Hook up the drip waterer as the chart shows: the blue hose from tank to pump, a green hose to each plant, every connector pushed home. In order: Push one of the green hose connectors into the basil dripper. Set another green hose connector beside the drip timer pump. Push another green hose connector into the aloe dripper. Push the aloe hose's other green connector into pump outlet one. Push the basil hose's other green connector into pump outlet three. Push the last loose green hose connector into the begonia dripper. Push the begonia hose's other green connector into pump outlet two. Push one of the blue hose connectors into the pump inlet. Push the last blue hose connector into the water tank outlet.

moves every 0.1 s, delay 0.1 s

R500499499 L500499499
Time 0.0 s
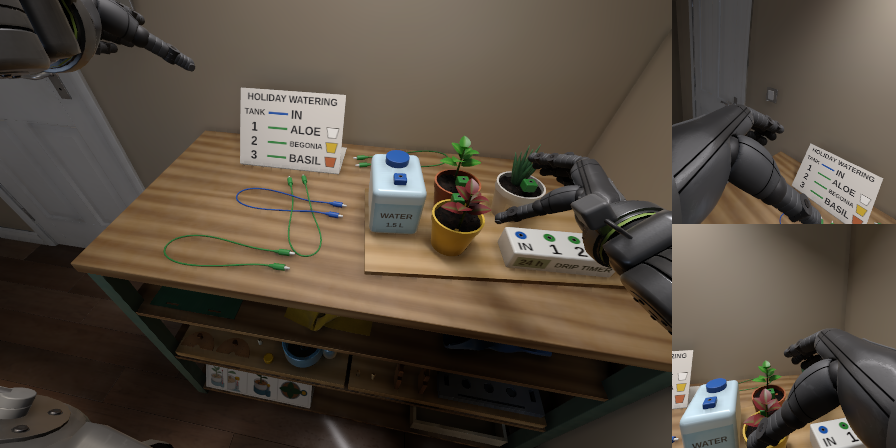C544 R561560329458559569559460571081t513490603i518589604m503590605r489590602l476588586e616587246 L452523347543555572574525437081t513510603i518411604m503411605r489410602l476412586e389511258 E519544

Rm500499500
Ri498500500m500484499r500491501l500498501
Ri496500500m500463488r500464495l502480506
Ri496500500m501452468r502446473l505455497
Ri497500500m502463463r502455456l506448474
Rm502483472l504465460
Rr501496480
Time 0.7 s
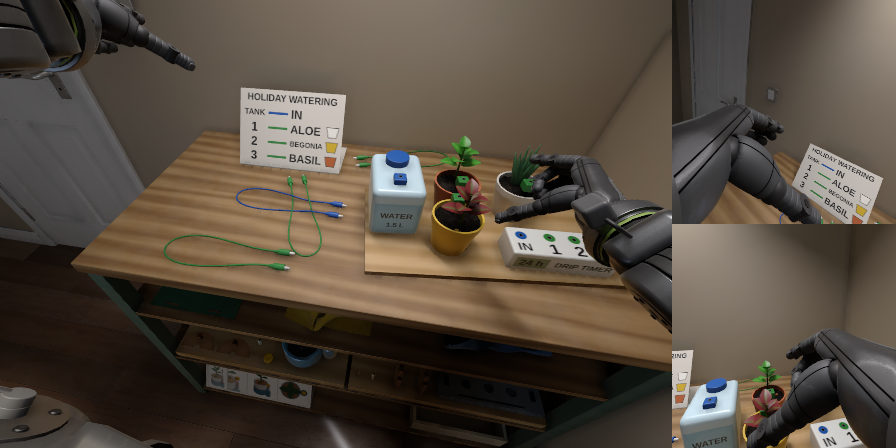C544 R561560329458560568559460571063t513490603i514589604m504541578r491537579l480545584e616587246 L452523347543555572574525437081t513510603i518411604m503411605r489410602l476412586e389511258 E519544

Rm500498494l500499486
Rm500500496r500500498l501500498
R500497498r500501496l500501498 L500497498
R500491498r500501497e500492499 L500491498e500491500
R500482499e500482500 L500482498e500482500
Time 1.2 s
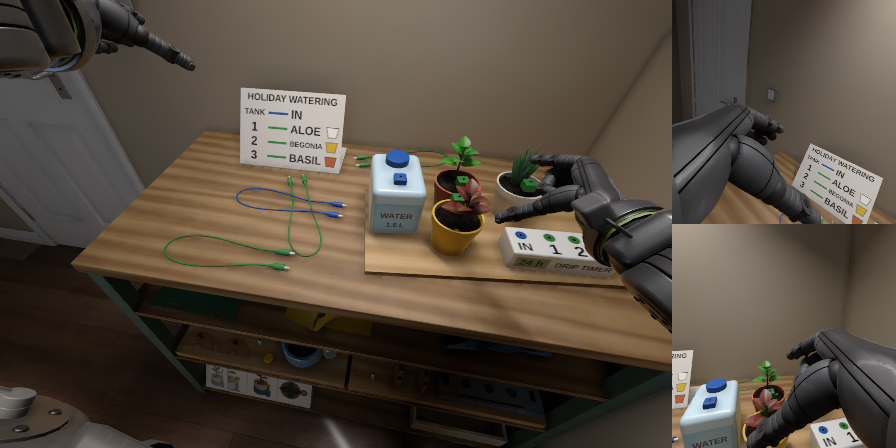C544 R561560329458560568559460571061t513489603i513589604m505537563r492533558l482532552e616587246 L452523347543555572574525437081t513510603i518411604m503411605r489410602l476412586e389511258 E519544

R500472499r500500499e500474501 L500472498e501474500
R500467499e500470503 L500467498e501471500
R500467498e500470502 L500467499e501470500
R500468499e500471501 L500468499e501470500
R500471499e500472500 L500470499e500471501
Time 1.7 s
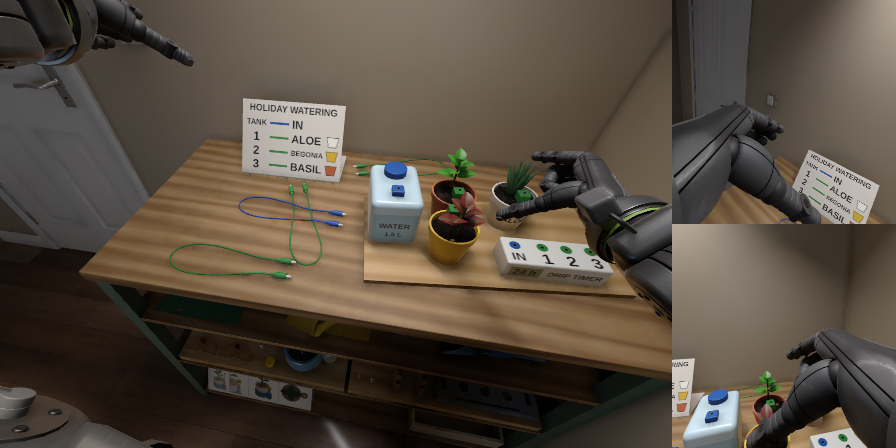C544 R561558329458559569559460571061t513489603i513589604m505537563r492534556l482533550e616587247 L452521347543555572574525437081t513510603i518411604m503411605r489410602l476412586e389511257 E519544

R500472499e500472499 L500471498e500471501
R500477499e500474496 L500476498e499473502
R500484498e500482496 Le499480502
L500492499
hold
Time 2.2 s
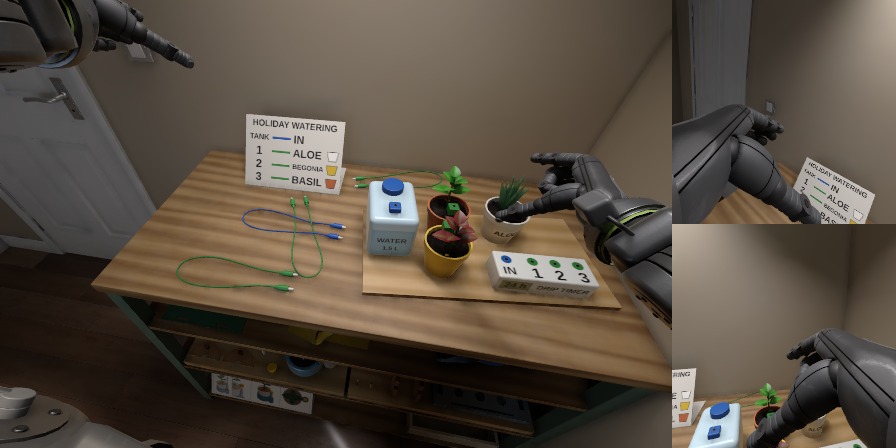C544 R561560329458559568559460571061t513489603i513589604m505537563r492534556l482533550e616587246 L452522347543555572574525437081t513510603i518411604m503411605r489410602l476412586e389511258 E519544

hold
hold
R500499499 L500499498
hold
B502502503
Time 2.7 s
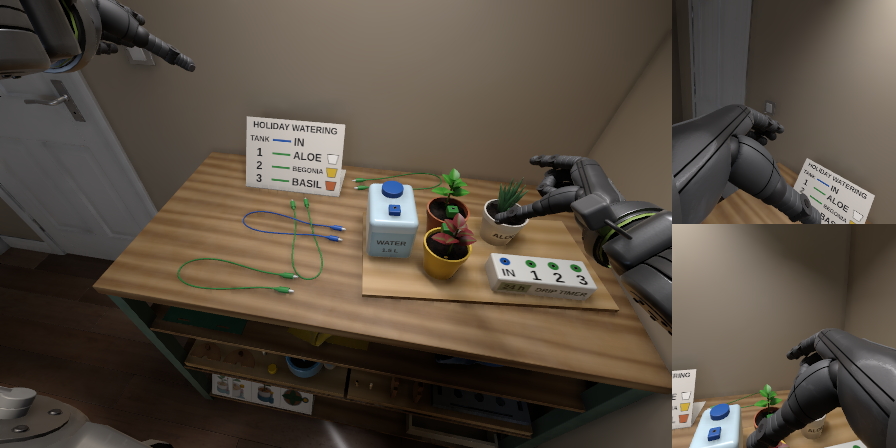C544 R561560329458560568559460571061t513489603i513589604m505537563r492534556l482533550e616588246 L452523347543555572574525437081t513510603i518411604m503411605r489410602l476412586e389511258 E519544

B508508513
B518517528
B528527544
B536535556
R496501506 B540541564
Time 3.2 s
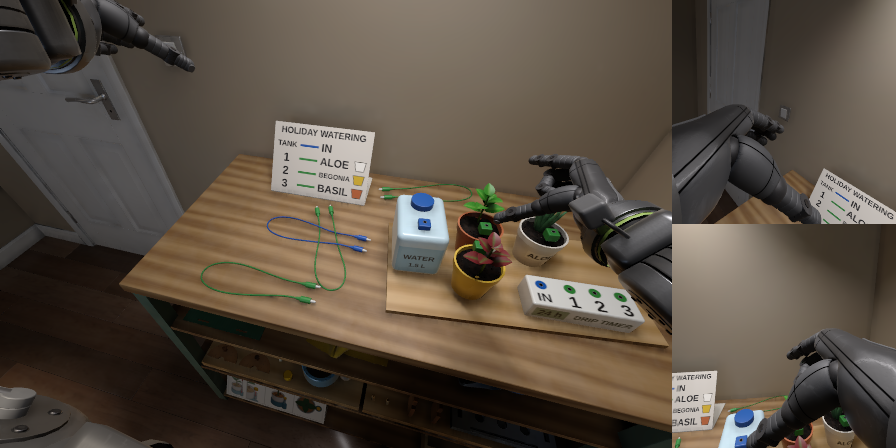C544 R561560330458559569559460570061t513489603i513589604m505537563r492534556l482533550e616588243 L452522347542555572574526437081t513510603i518411604m503411605r489410602l476412586e390511259 E519544

B542543567
B541542565
B536537558
B529529547
B520520533
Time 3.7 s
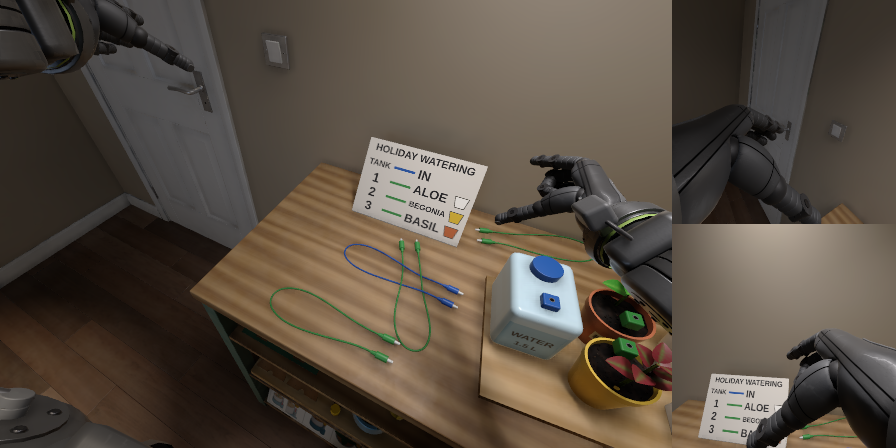C545 R561560329458560568559460571061t513489603i513589604m505537563r492534556l482533550e618587240 L452523347543555571574525437081t513510603i518411604m503411605r489410602l476412586e391511256 E519544

B510510516
hold
hold
hold
hold
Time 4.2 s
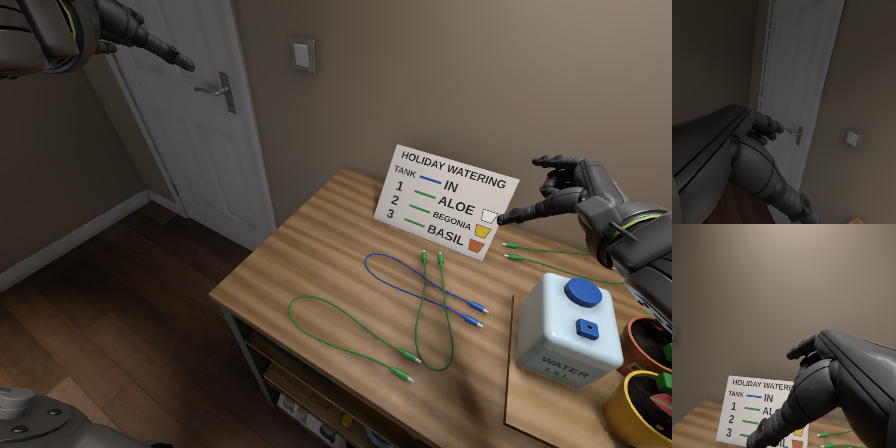C544 R561560329458559569559460570061t513489603i513589604m505537563r492534556l482533550e616588246 L452522347542555572573525437081t513510603i518411604m503411605r489410602l476412586e389511258 E519544

hold
hold
hold
hold
hold
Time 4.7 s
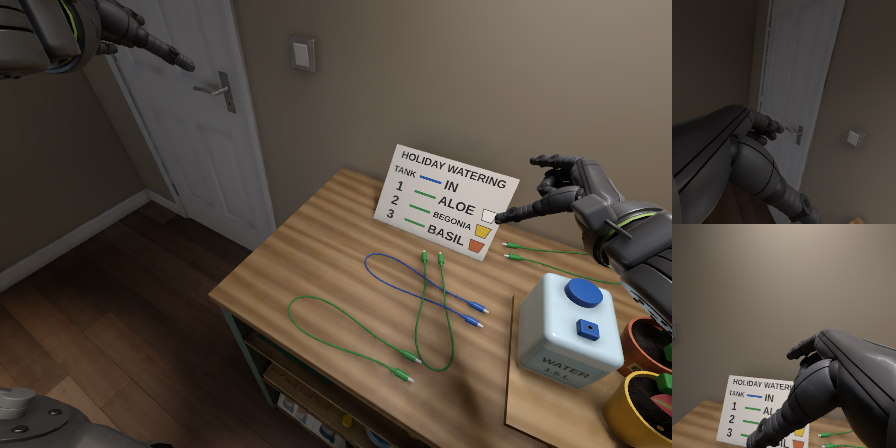C544 R561560329458560568559460571061t513489603i513589604m505537563r492534556l482533550e616588245 L452523347543555572574525437081t513510603i518411604m503411605r489410602l476412586e389511257 E519544

hold
hold
hold
hold
R501508504501495494500t500504501i500496501
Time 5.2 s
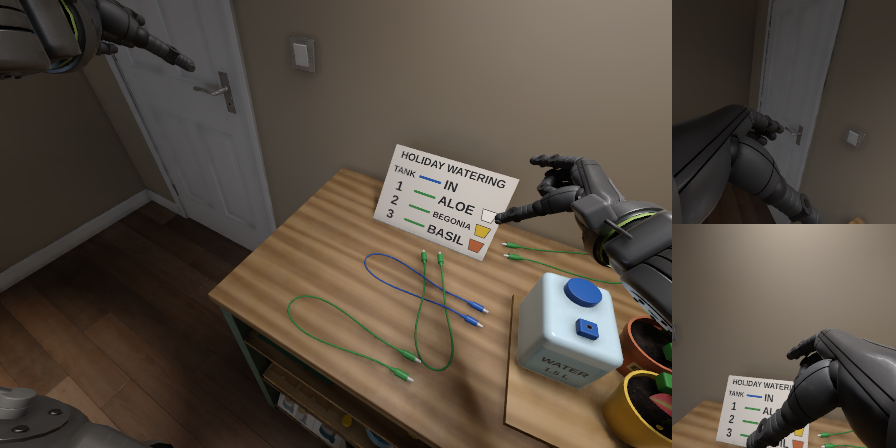C544 R561560329458560568559460571061t513489603i513589604m505537563r492534556l482533550e616588246 L452523347543555572574525437081t513510603i518411604m503411605r489410602l476412586e389511257 E519544

R501517509501490489500t500510501i500491501
R502524514501486485500t500511501i500488501
R502527515502484483500t500513500i500486500
R503527515502483482500t500512500i500487500
R502528515502483482500t500512500i500487500
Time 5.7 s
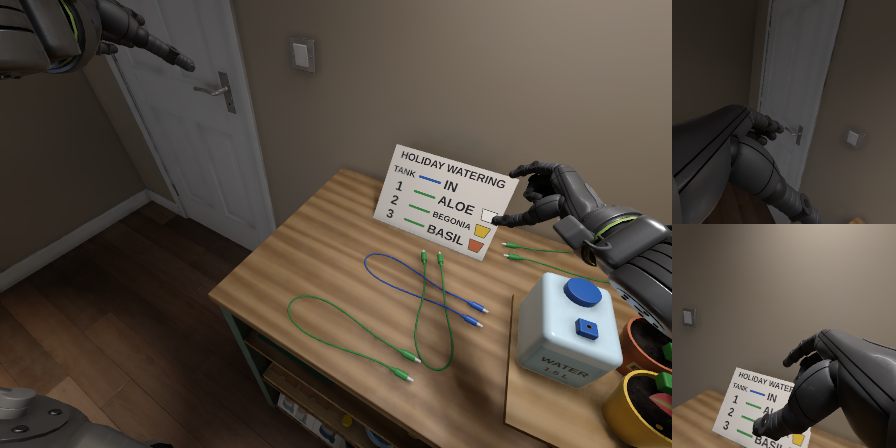C544 R561568334458566563540451577040t513503604i513574605m505537563r492534556l482533550e618587242 L452523347543555572574525437081t513510603i518411604m503411605r489410602l476412586e389511258 E519544

R503528515502483482500t500514500i500487500
R502528516502483482500t500512500i500493500
R502528516502483483500i500495500
R502527516502483483500t500501499i500495499
R502527516502483482500t501514496i502480495m500500498r500500498l500500498
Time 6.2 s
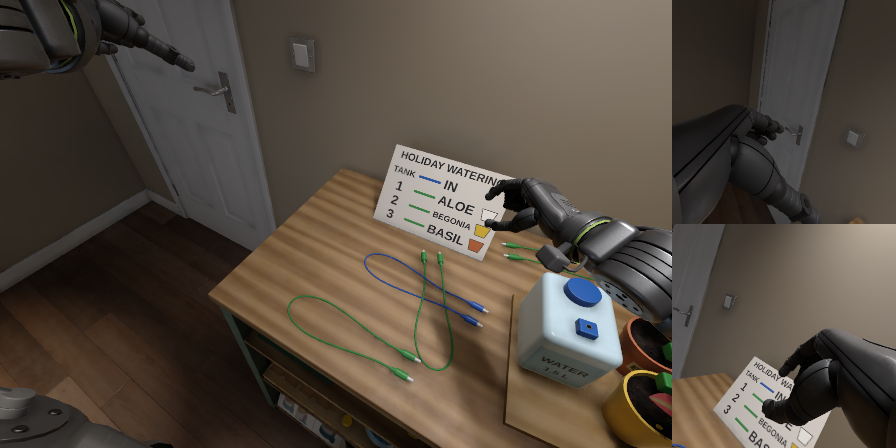C544 R562580341462574555508443582017t513519605i513560605m505537563r492534556l482533550e620584239 L452523347543555572574525437081t513510603i518411604m503411605r489410602l476412586e389511258 E519544

R502527515502484482500t500501500i500498500m500500499r500499500l501500500
R502527515502484482500t501515497i501488497m500500498r500500499l501500499
R502527515502484482500t499495502i498510503m500500501r500500501l500500501
R502527516502483482500e502476517
R502527516502483483500i499510502e500474520
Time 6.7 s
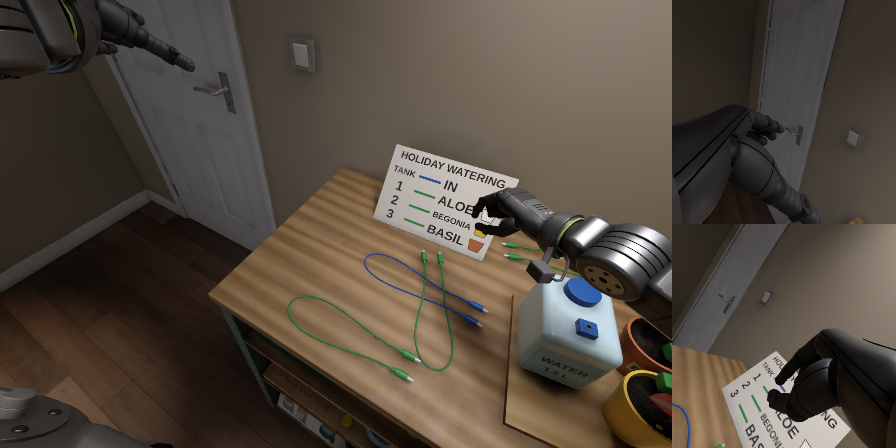C544 R563591347469582549474443578005t513527603i513551604m505537562r492534555l482533550e621578243 L452523347543555572574525437081t513510603i518411604m503411605r489410602l476412586e389511258 E519544

R503527516502484483500i500504500e498475522
R503527516502484482500t500498500
R503527515503484482500
R502527515503484482500
R501527515502483482500
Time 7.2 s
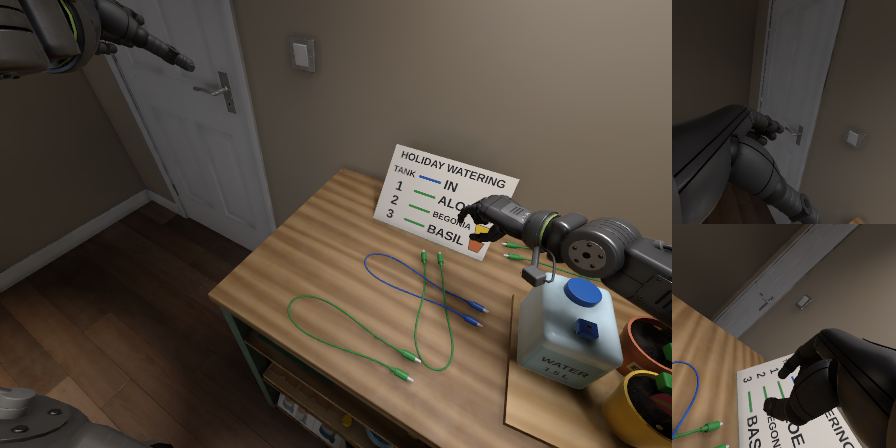C544 R564603354479587545445451567014t512521604i513558605m505537562r492534555l482533550e620570252 L452523347543555572574525437081t513510603i518411604m503411605r489410602l476412586e389511257 E519544

R501527515502483482500
R501527515502483482500
R501528515502483482500
R500528515503484482500
R500528515503484482500
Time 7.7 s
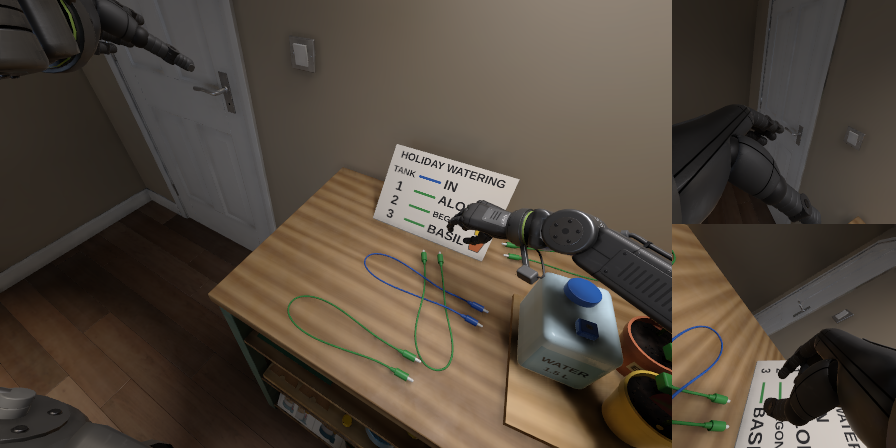C544 R565614360490589544420466550015t512520604i513558605m505537562r492534555l482533550e613575260 L452523347543555572574525437081t513510603i518411604m503411605r489410602l476412586e389511257 E519544

R500529514502484482500
R501528514502483482500
R501529513502483482500
R501529512502484482500
R500529509502487484500
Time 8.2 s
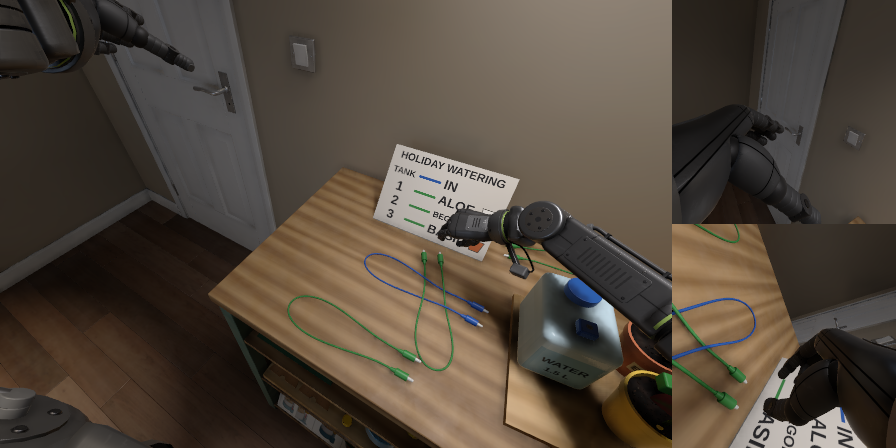C544 R566626367501589546405487529015t512520604i513558605m505537562r492534555l482533550e604579269 L452523347543555572574525437081t513510603i518411604m503411605r489410602l476412586e389511257 E519544

R500527506501490487500e479503516
R500519503501493492500e485502511
hold
hold
hold
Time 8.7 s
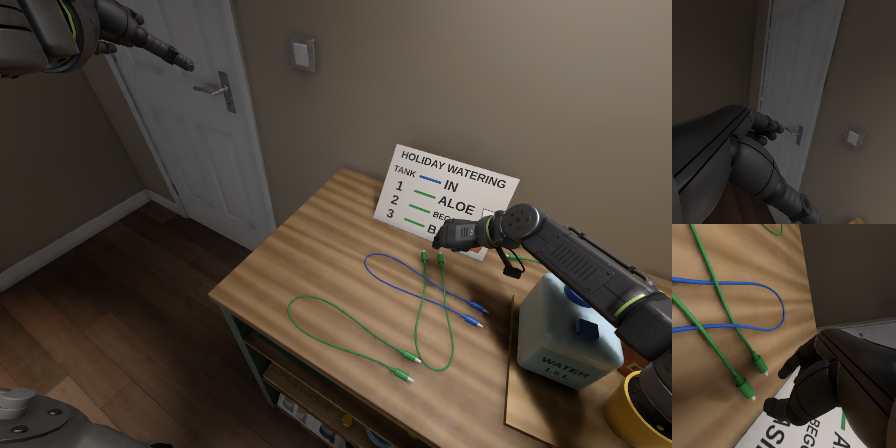C544 R566635369508588548401500517015t512520604i513558605m505537562r492534555l482533550e596580275 L452523347543555572574525437081t513510603i518411604m503411605r489410602l476412586e389511257 E519544

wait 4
R501499498
hold
hold
R500499498
hold
hold
hold
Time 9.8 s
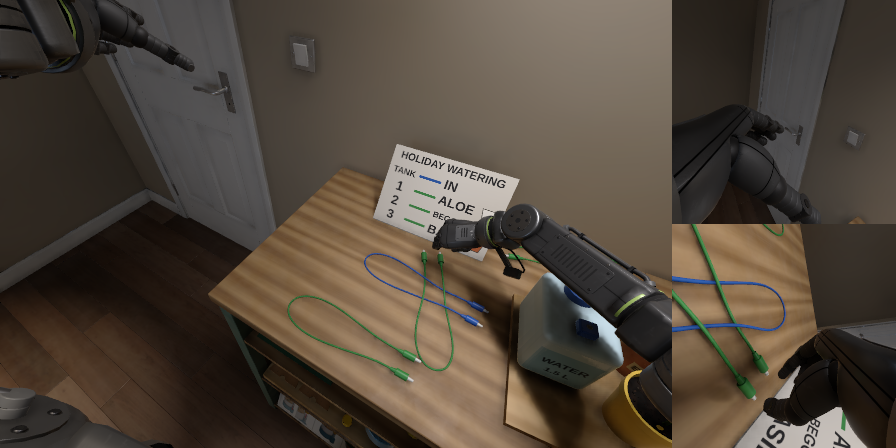C544 R566635369508587548401500517015t512520604i513558605m505537562r492534555l482533550e596580275 L452523347543555572574525437081t513510603i518411604m503411605r489410602l476412586e389511257 E519544

R500508499
R500518499
R499522499
R500521499
R500517499
R500516499
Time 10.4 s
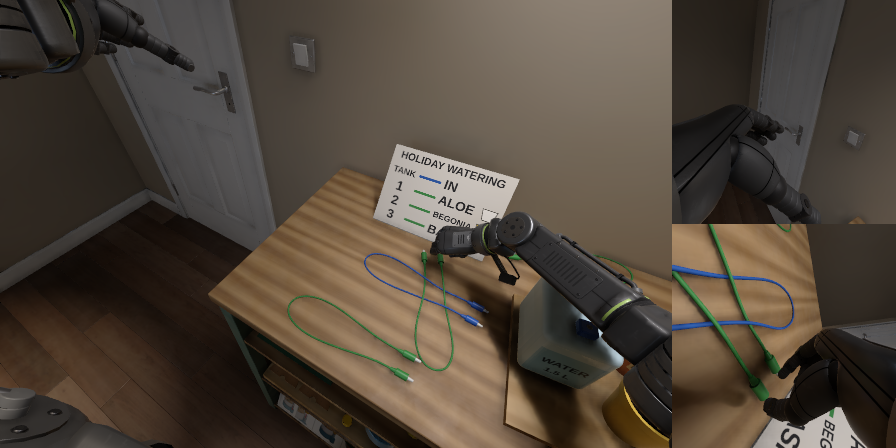C544 R566641369508587548401500517015t512520604i513558605m505537562r492534555l482533550e593583276 L452523347543555572574525437081t513510603i518411604m503411605r489410602l476412586e389511257 E519544

R500514499
R501512498
R500508498
hold
hold
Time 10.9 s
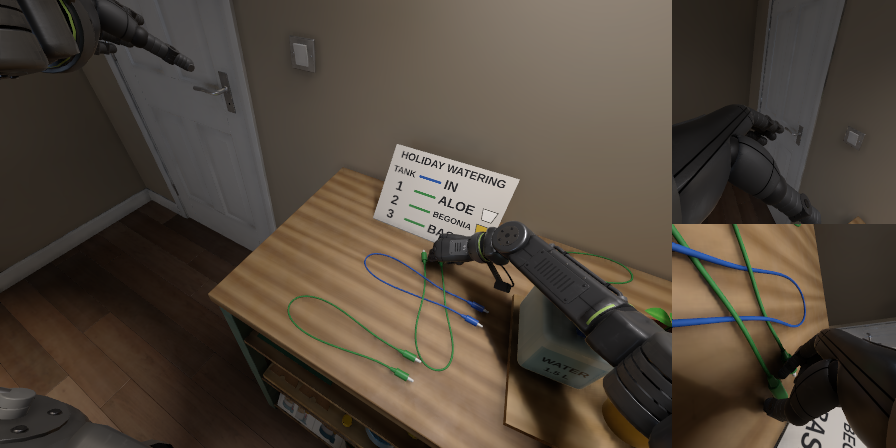C544 R566646369508587548401500517015t512520604i513558605m505537562r492534555l482533550e590586276 L452523347543555572574525437081t513510603i518411604m503411605r489410602l476412586e389511257 E519544

Rt501503500i500498500
Rt501505500i501493500
Ri501491500
Rt501505500i500495500
Rt501504500i501493500
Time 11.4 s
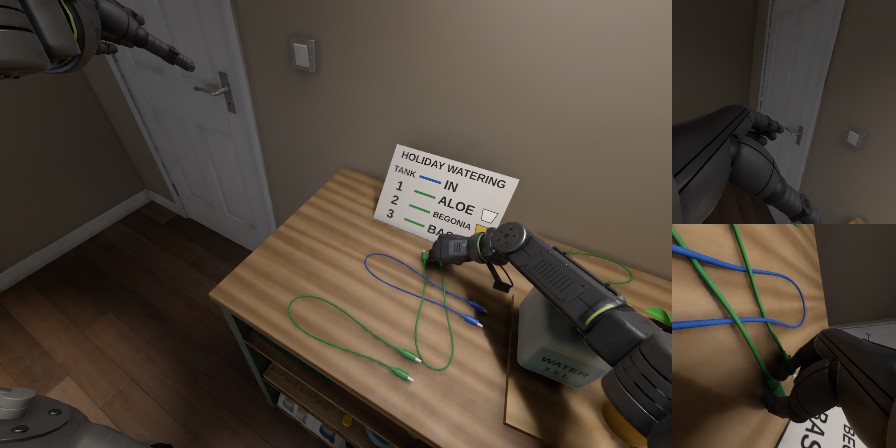C544 R566646370508587548401500517009t512524604i512555606m505537562r492534555l482533550e590586277 L452523347543555572574525437081t513510603i518411604m503411605r489410602l476412586e389511258 E519544

Rt500504500
Rt500504500
Rt501506498i502489497
Rt502517494i504478492m500500497r500500498l501500498
Rt501514495i503480493
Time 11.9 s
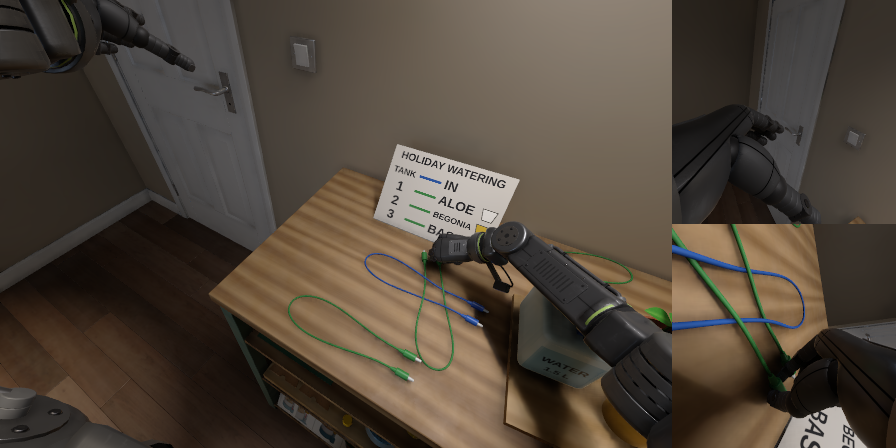C544 R566646370508587548401499517003t513529604i513553606m505537562r492534555l482533550e590586277 L452523347543555572574525437081t513510603i518411604m503411605r489410602l476412586e390511258 E519544

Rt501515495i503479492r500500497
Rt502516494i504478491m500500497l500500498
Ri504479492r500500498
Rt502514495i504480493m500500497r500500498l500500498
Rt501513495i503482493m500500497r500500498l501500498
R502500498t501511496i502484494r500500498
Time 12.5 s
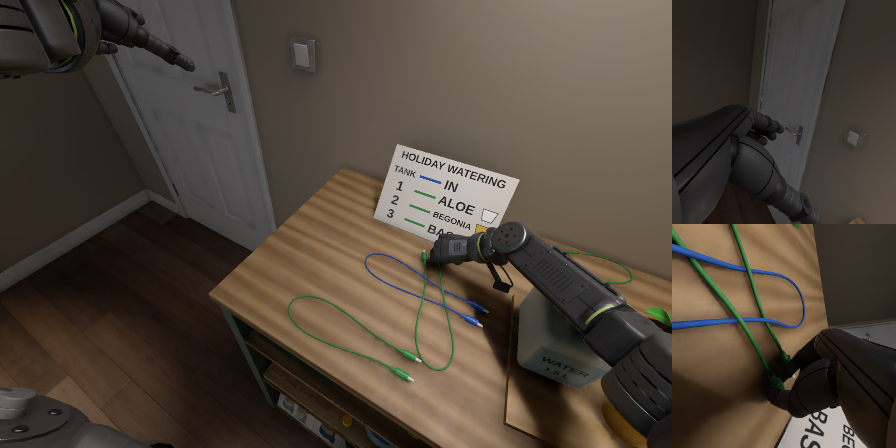C544 R566646370508587548401499517001t513530604i513551606m505537557r492534552l482533547e590586277 L452523347543555572574525437081t513510603i518411604m503411605r489410602l476412586e390511258 E519544

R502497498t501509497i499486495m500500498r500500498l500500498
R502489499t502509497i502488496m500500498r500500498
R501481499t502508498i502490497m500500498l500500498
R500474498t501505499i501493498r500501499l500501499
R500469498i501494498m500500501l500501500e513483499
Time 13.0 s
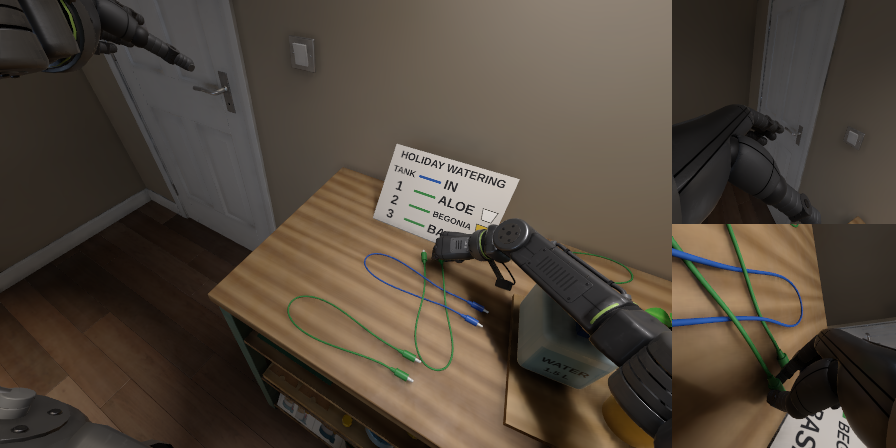C544 R566644369508587548401500517003t513529604i513550606m506537554r492533549l482533544e592585276 L452523347543555572574525437081t513510603i518411604m503411605r489410602l476412586e389511257 E519544

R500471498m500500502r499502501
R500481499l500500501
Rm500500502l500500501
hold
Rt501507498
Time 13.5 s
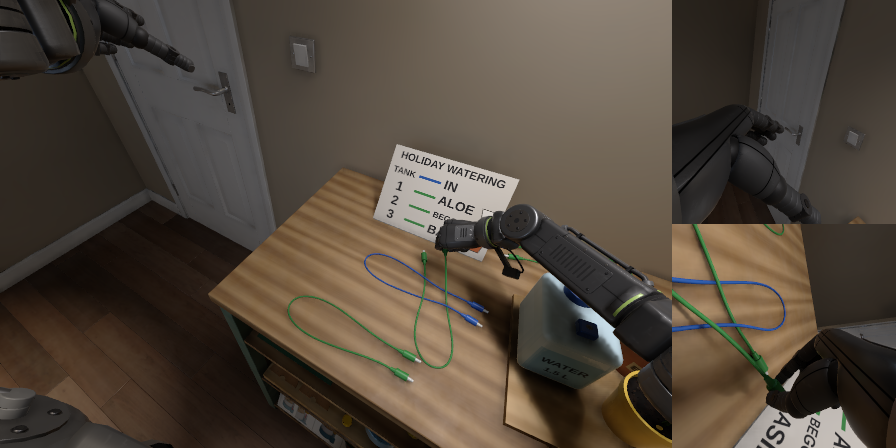C544 R566635369508587548401500517004t513528605i513550606m506537556r491535550l482534545e596580275 L452523347543555572574525437081t513510603i518411604m503411605r489410602l476412586e389511257 E519544

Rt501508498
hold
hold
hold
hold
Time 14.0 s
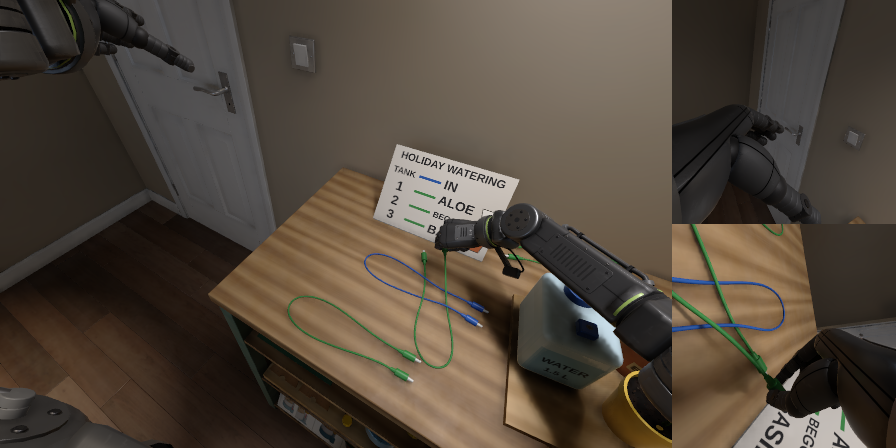C544 R566635369508587548401500517003t513529605i513551606m506537556r491535550l482534545e596580275 L452523347543555572574525437081t513510603i518411604m503411605r489410602l476412586e389511257 E519544

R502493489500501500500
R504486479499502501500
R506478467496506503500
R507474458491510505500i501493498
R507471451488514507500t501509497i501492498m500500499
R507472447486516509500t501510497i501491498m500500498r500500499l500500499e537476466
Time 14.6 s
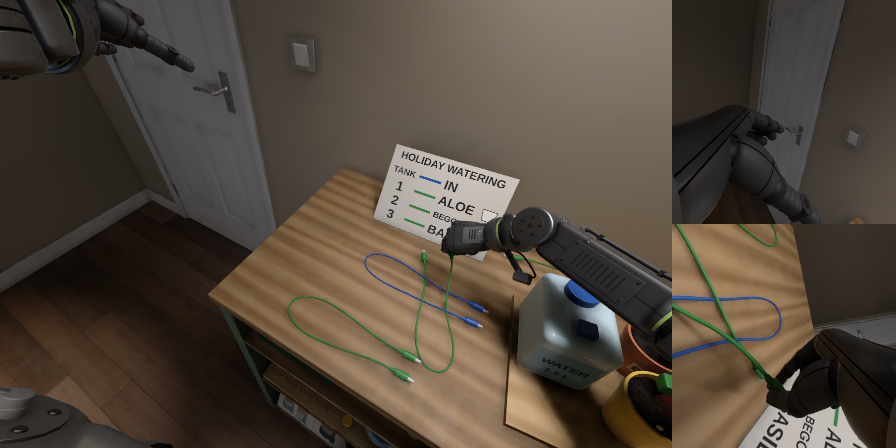C544 R567629361509589544403499522003t513529605i513551606m506537556r491535550l482534545e605577268 L452523347543555572574525437081t513510603i518411604m503411605r489410602l476412586e389511257 E519544

R506473444485517509500t501511496i501490497r500501498
R505476443484517510500i502488496m500500498l500501498
R504479441483518510500t501508498i502490497r500501498
R503482440483518510500t500507498i501492497r500500499
R502484440484518509500l501500500
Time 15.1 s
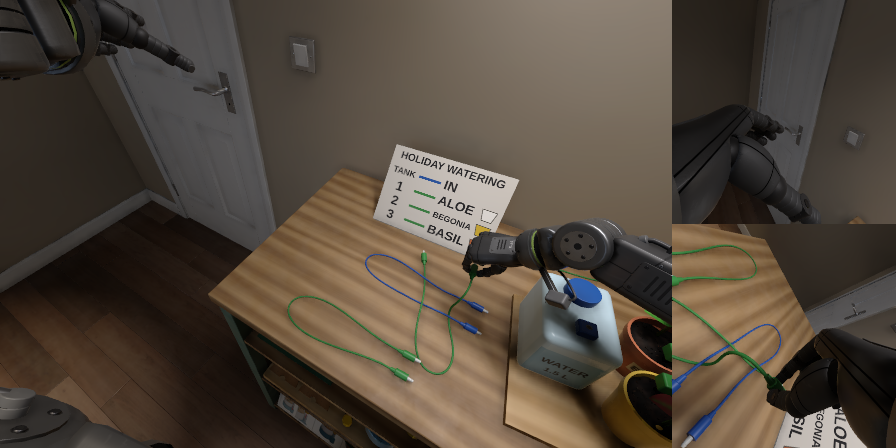C544 R569619339506597524411494545002t513529604i513550606m506537554r491536548l481535543e619568254 L452523347543555572574525437081t513510603i518411604m503411605r489410602l476412586e389511257 E519544

R502486439484518509500t501507498i501493498r500499501
R502487439484518509500t501509497i501492498l501499501
R503488439484518510500t501512496i502488497
R506488439484517510500i502488496r500501499
R509489439485517510500t501510497l500501499
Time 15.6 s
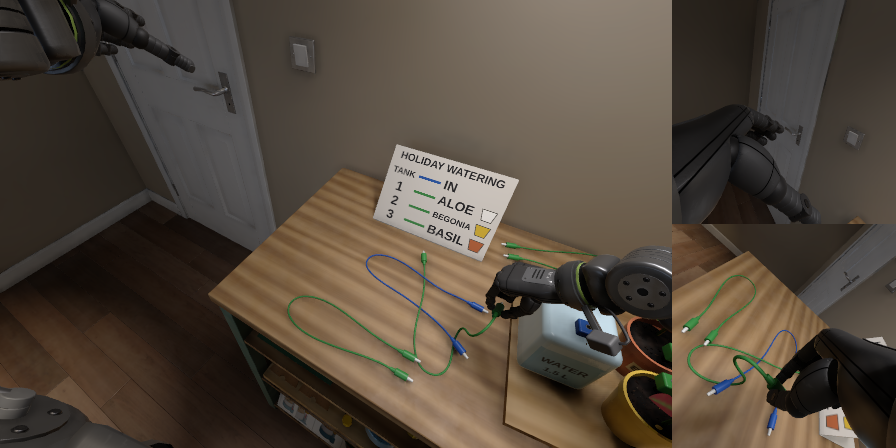C544 R570614315497600503426496567002t513529604i513551606m506537554r491535548l482534544e627563236 L452523347543555572574525437081t513510603i518411604m503411605r489410602l476412586e389511258 E519544

R514489438487516511500t500508498i501491497
R517490437490516512500t500507498i501493498
R522490437492516513500t500507498m500500501r500499501l500499501
R525491438493516513500t501506498i501494498
R527490439494515513500m500500502r500499502l500499502
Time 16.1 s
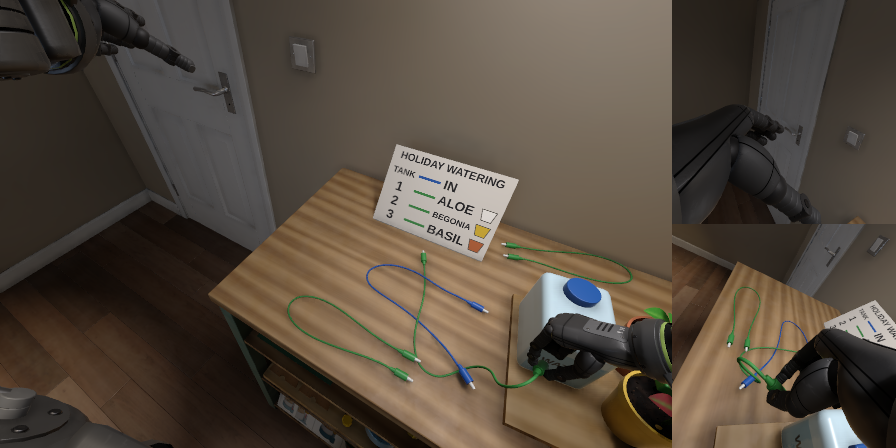C544 R575610290481598490444497582003t513529604i513550606m506537554r491536547l482535543e630558210 L452523347543555572573525437081t513510603i518411604m503411605r489410602l476412586e389511258 E519544

R528491439494515513500t501505498e475480423
R529491440494515513500t500508498i501492498
R529491440494515514500t500512496i502488496
R529491439494515514500t501516495i503485495m500500499r500501499l501500499
R529491439494515513500t501514495m500500498r500501498l501501499
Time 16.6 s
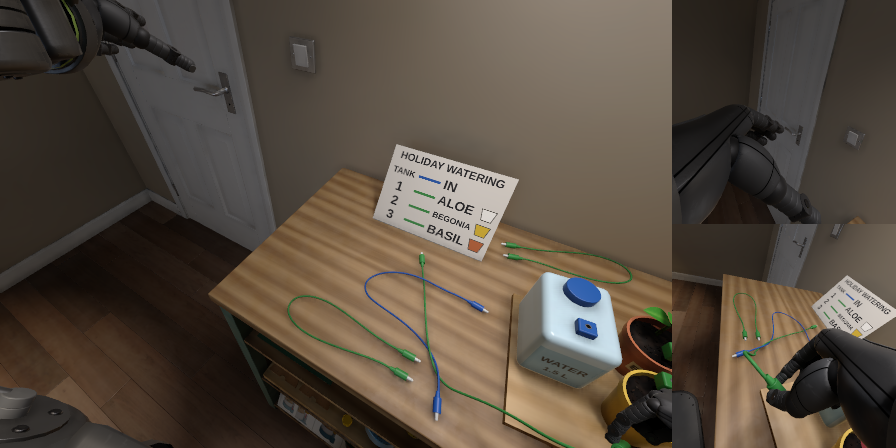C544 R586606266462592489463496593002t513529604i513551606m506537556r492535549l482534545e620549179 L452523347543555572573525437081t513510603i518411604m503411605r489410602l476412586e389511258 E519544

R529491439494516513500t501512496i502486496l500501498
R528491440495515513500t500510497i501488496m500501498
R526492445495514512500t500509497i500489496r500500499
R523493452496512511500t500506498i501492497
R516495467t500505498i501494498m500499501r500500501l501499501
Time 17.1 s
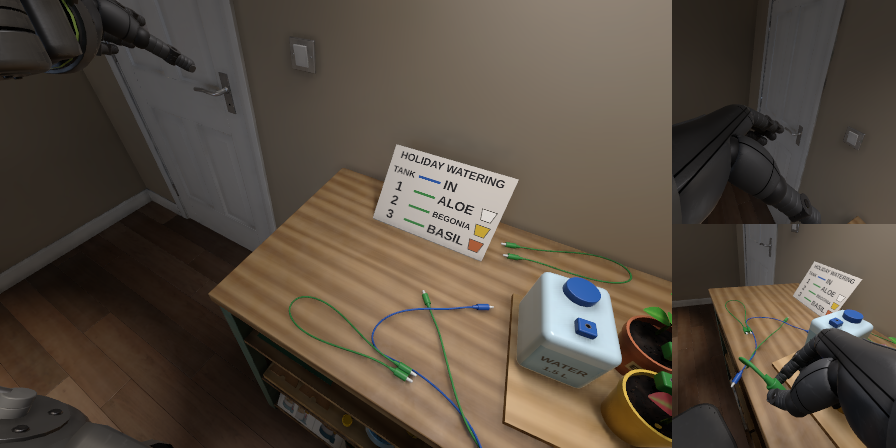C544 R597602243444583493484498599002t513530604i513551606m506538553r492536548l481535543e601545159 L452523347543555572574525437081t513510603i518411604m503411605r489410602l476412586e389511258 E519544

R509497481498504504500t500504499m500499502r500499502l501499502
Rt500508498i501492498m500499503
Rm500500501
Rt500507498i501494498
Rt500505498i501494498m500500501
